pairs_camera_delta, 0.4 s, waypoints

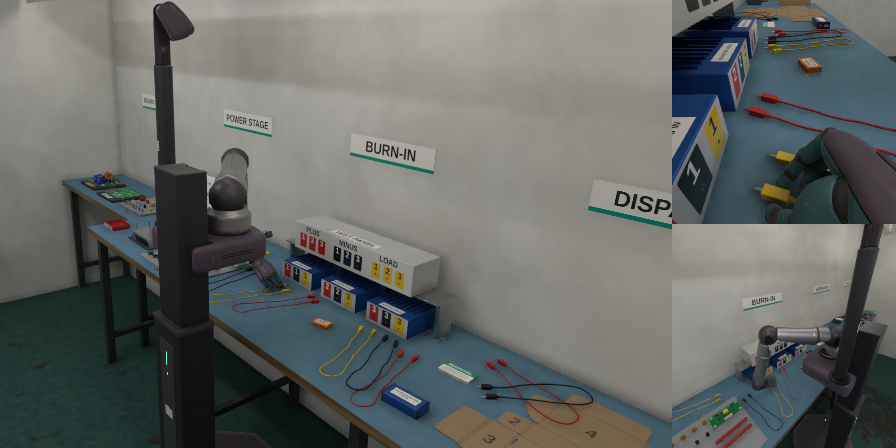R -222 243 2131, 48 74 48, 41 29 -86, 7, tips 15 31 124, 15 63 126, 6 44 75, -10 40 66, -22 39 60. Base. Camera 887, 5 -95 -29

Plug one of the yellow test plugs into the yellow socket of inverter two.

position x=+1 y=-1 z=-1 rotation rx=+0.2 ry=-0.1 rz=+0.3 grip=-7 thumb thumb_x=+0 thumb_y=+6 thumb_z=+0 index index_x=+1 index_y=-6 index_z=+0 middle middle_x=+0 middle_y=+0 middle_z=+0 ring ring_x=+0 ring_y=+0 ring_z=+0 little little_x=+0 little_y=+0 little_z=+0
